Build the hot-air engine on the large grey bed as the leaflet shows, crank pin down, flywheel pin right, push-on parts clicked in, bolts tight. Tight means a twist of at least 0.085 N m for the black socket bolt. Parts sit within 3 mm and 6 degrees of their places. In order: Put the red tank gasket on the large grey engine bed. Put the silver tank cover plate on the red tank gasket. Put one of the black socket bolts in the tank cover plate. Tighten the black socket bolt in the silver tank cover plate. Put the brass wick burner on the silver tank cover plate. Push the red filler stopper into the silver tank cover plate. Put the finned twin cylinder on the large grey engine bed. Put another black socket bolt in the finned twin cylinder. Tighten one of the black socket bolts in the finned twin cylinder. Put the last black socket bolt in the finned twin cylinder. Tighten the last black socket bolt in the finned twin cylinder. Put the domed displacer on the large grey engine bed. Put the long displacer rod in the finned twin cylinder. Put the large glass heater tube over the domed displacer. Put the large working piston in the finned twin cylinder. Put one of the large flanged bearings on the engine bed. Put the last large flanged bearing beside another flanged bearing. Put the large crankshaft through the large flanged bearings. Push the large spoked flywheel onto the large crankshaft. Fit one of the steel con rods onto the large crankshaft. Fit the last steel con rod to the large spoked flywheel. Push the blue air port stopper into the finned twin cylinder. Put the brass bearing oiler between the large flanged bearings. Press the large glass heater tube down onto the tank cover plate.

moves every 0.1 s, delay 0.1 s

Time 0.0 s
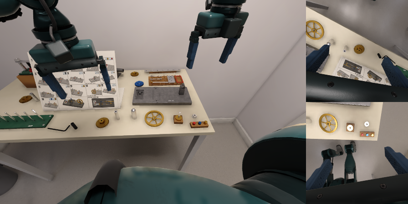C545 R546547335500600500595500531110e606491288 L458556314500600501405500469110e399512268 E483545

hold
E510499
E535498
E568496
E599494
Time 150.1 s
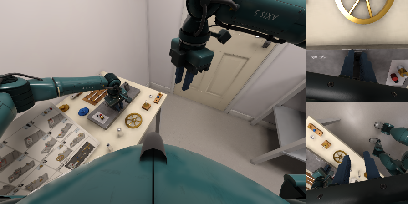C550 R529568321499600498547499412028e600526302 L456643354493600505439499420013e412557301 E500550

L501500503501442500500
L500500504501442501500
L500500502500441500500
L499500502501449500487
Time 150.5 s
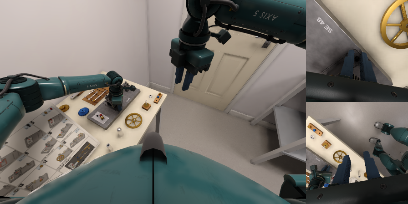C550 R529568321499600498547499412028e600526302 L456643355492600498524500403013e416559302 E500550

L499500500500492500500
L501500499500536500500
L501500498500555500500
L500500498500559500500
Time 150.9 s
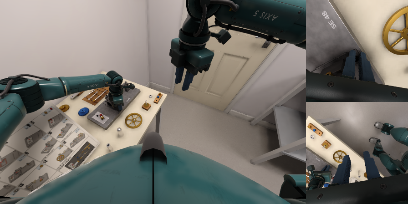C550 R529568321499600498547499412028e600526302 L456643355492600499518501402009e416560302 E500550

L499500498499559500500
L499500498499559500500
L498500499499559500500
L498500500499551500510
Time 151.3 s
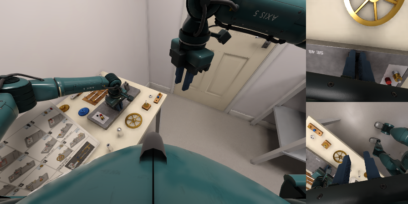C550 R529568321499600498547499412028e600526302 L455643354493600505434499425009e413558301 E500550

L500500501500509500505
L502500501500465500500e506500503
L502500502500446500500
L501500503501441500500
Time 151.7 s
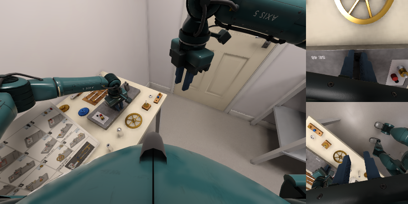C550 R529568321499600498547499412028e600526302 L456643354493600504439499421014e412558301 E500550

L501500503501441500500
L500500503501441500500
L500500502500442500500
L499500502500450500486
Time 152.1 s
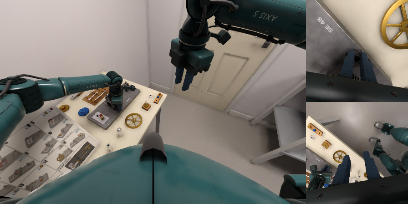C550 R529568321499600498547499412028e600526302 L456643355492600499525501403014e416560302 E500550

L500500501500492500500
L500500499500536500500
L500500498500556500500
L500500498500559500500e493492499
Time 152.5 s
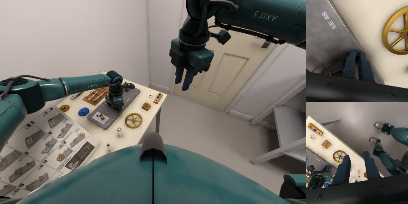C550 R529568321499600498547499412028e600526302 L456643355492600499518500402008e416560302 E500550

L499500498500559500500
L498500498500559500500
L498500499499559500500
L498500500499550500510
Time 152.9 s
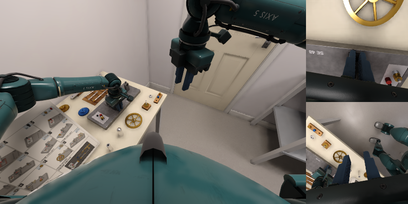C550 R529568321499600498547499412028e600526302 L455643354493600505434499425008e412557301 E500550

L500500502500509500505
L501500502500465500500
L502500502500445500500
L502500502501441500500
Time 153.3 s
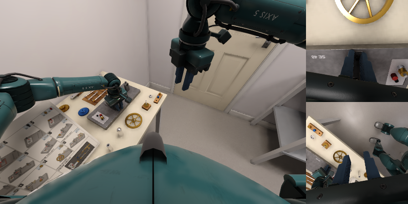C550 R529568321499600498547499412028e600526302 L455643354493600504439499421013e412557301 E500550

L501500503501442501500
L500501503501442500500e508501504
L500501503501442500500
L499500503500449500487
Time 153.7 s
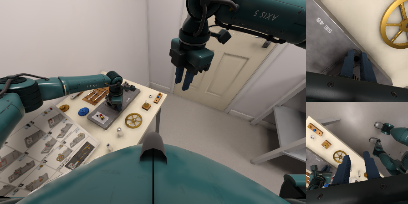C550 R529568321499600498547499412028e600526302 L456643355492600499524501403013e416559302 E500550

L500500500500491500500
L501500498500536500500
L500500498500555500500
L499500498500559500500
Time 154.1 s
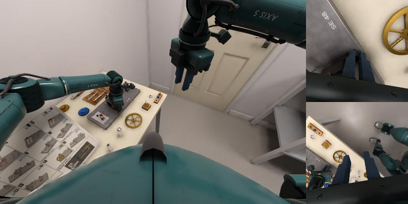C550 R529568321499600498547499412028e600526302 L456643355492600499518500402009e416559302 E500550

L499500498499559500500
L498500498499559500500
L498499499499558500500
L498499500500551500510
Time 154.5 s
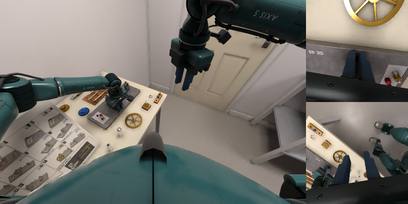C550 R529568321499600498547499412028e600526302 L456643353493600505434499425008e413558301 E500550

L499499502500509500505
L501500503500465500500
L503501502500446500500
L502500502501442500500
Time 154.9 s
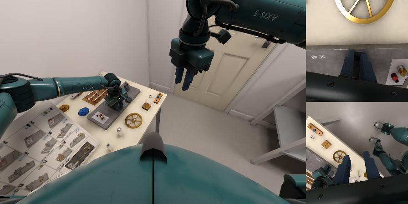C550 R529568321499600498547499412028e600526302 L455643354493600504439499421013e412558301 E500550

L501500503501441500500
L500500503501441500500e507501503
L499500503500441500500
L499500503500449500486
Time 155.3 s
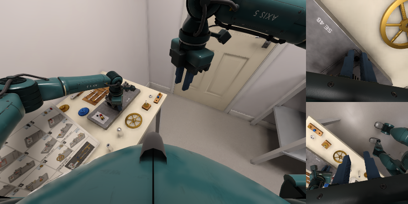C550 R529568321499600498547499412028e600526302 L456643355492600499524501403013e416559302 E500550

L500501500500492501500
L500500499501536500500
L500500498500555500500
L500500498500554500500
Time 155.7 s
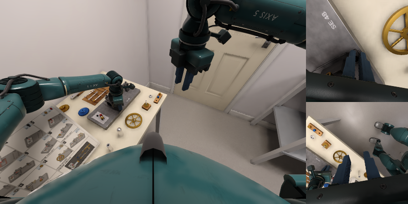C550 R529568321499600498547499412028e600526302 L456643355492600499518501402008e416560302 E500550

L500500499500534500500
L500500500500512500500
L500500501
hold
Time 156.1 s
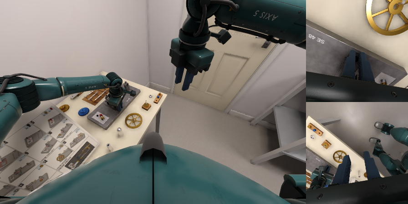C550 R529568321499600498547499412028e600526302 L456643354492600502476500403008e414559302 E500550

L500500501500504500500
L499500500500525500500
L499500499500547500500
L498499499499556500500
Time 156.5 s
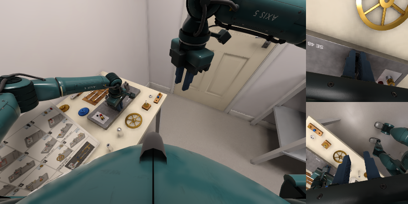C550 R529568321499600498547499412028e600526302 L456643354492600504452500413008e413558301 E500550

L498499500499550500510
L500499502500509500505
L502500502500465500500
L502501501500445500500
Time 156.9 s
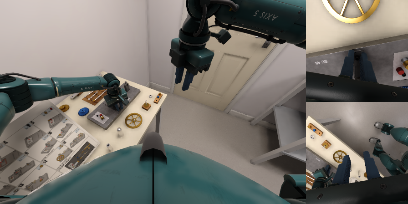C550 R529568321499600498547499412028e600526302 L455642354494600506424499435013e411557300 E500550

L502501502501442500500e509502504
L501500503501442500500
L500500503501442500500
L499500502500441500500
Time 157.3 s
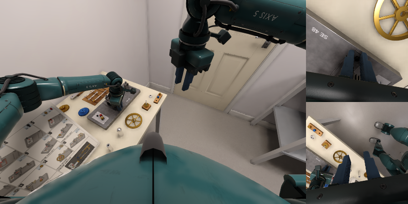C550 R529568321499600498547499412028e600526302 L456643355492600500502501400013e415559302 E500550

L499500502500450500486
L500500501500491500500
L501500499500536500500
L501500498500555500500
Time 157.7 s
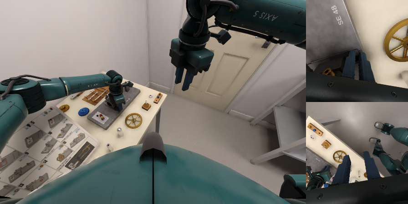C550 R529568321499600498547499412028e600526302 L456643355492600497539500408009e417560302 E500550

L500500498500559500500
L499500498500559500500
L499500498499559500500
L498500499499559500500
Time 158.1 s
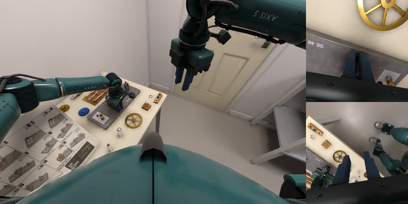C550 R529568321499600498547499412028e600526302 L456643354492600504452500412008e414559301 E500550

L498500500499551500510
L500500501500509500505
L502500503501464500500e507501504
L502500502500445500500
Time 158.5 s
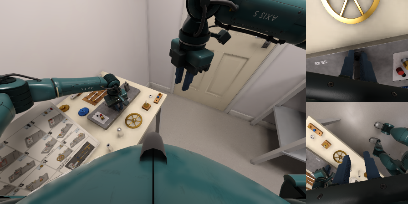C550 R529568321499600498547499412028e600526302 L455643354494600506424499435013e411558300 E500550

L501499502500442500500
L501500503501442500500
L500501503501442500500
L500500503501441500500
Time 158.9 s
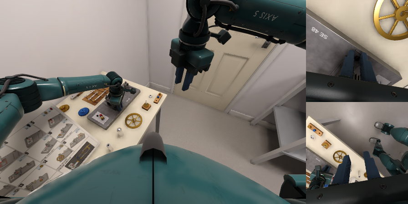C550 R529568321499600498547499412028e600526302 L456643355492600500502500400013e415559302 E500550

L499500502501449500486
L500500500500492500500
L500500498500536500500
L500500497500555500500e495491501
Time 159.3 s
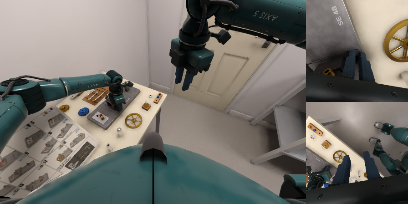C550 R529568321499600498547499412028e600526302 L456643355492600498538501408009e416561302 E500550

L499500498499558500500
L498500498499559500500
L498500498500559500500
L497500499500559500500
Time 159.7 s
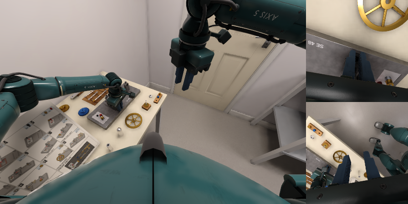C550 R529568321499600498547499412028e600526302 L456643354493600504452500412008e414558302 E500550

L498500500500550500510
L499500502500509500505
L502501502500464500500
L503500502500445501500
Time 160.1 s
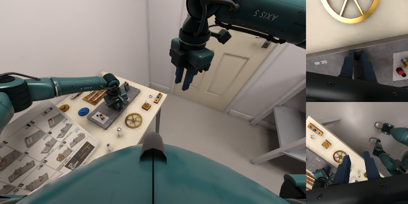C550 R529568321499600498547499412028e600526302 L455643354495600506424500435013e411557300 E500550

L501500502500442501500
L501500503501442500500
L500500503501442500500
L499500503501441500500
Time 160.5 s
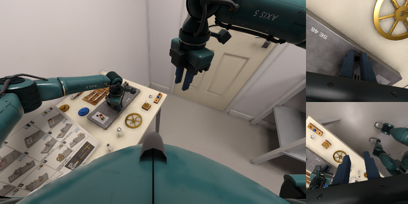C550 R529568321499600498547499412028e600526302 L456643355492600500502500400013e415559302 E500550

L499500502501449500486
L500500501500491500500
L501500498500536500500
L500500498500555500500e495492500
